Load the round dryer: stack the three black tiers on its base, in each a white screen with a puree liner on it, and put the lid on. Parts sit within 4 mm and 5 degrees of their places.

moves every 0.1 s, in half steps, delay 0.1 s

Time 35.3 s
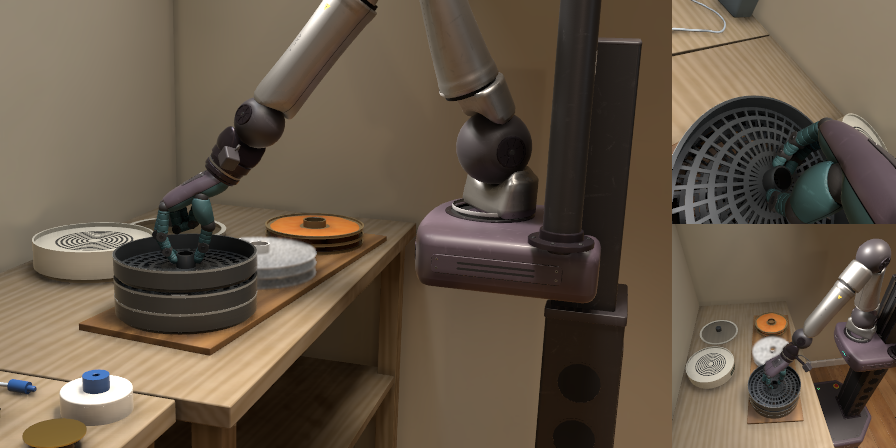C513 R443591585500600500400500507021t515528624i524564625m506564625r490540558l479540553e525470581

R452476566500508500500r500501499l500501499e476512496
R436482586500510500500e459520512
R424486599500512500500
R420490607500514500500r500502499
R417494611500514502500
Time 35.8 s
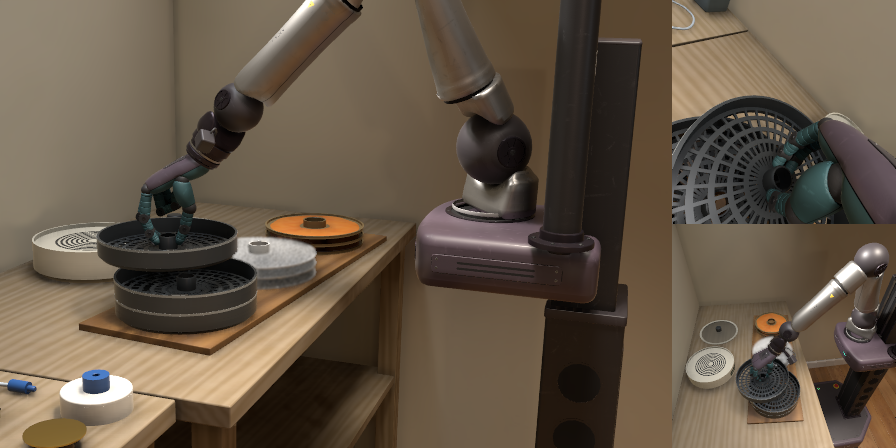C513 R431587600501600500401500514021t515528624i524564625m506564625r490542557l478542551e518474581

R417496611500514502500
R415498612500514502500e425550529
R415500610500514502500
R415500610500514500500
R415500612500512500500
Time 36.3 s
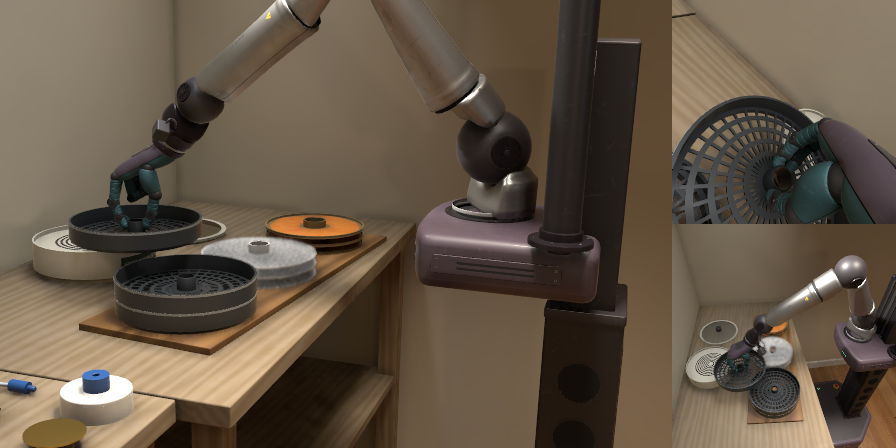C513 R416586619500600500402500522021t515528624i524564625m506564625r490543556l478542551e506482584

R417502611500512500500
R419504609502512502500e431578546
R424508601502512502500e437580550
R433512588502512502500
R445516573500510502500
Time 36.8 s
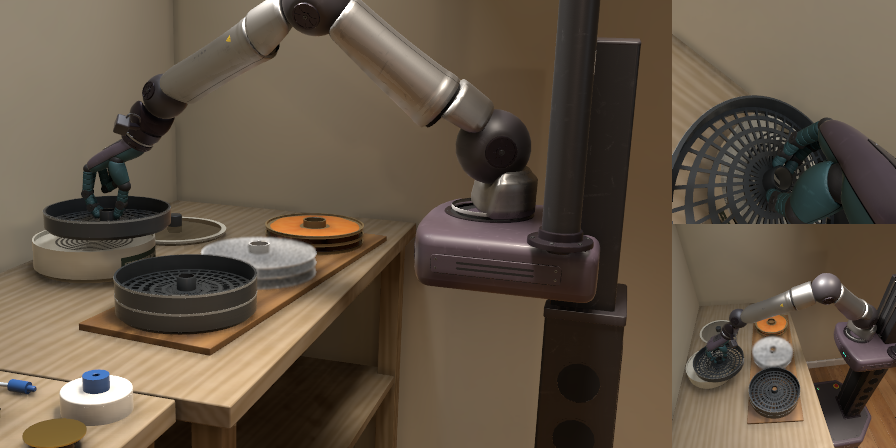C513 R399588641501600500405501530021t515528624i524564625m506564625r490543556l478542551e492497592

R463520551
R477520532500504502500
R490514517
hold
hold
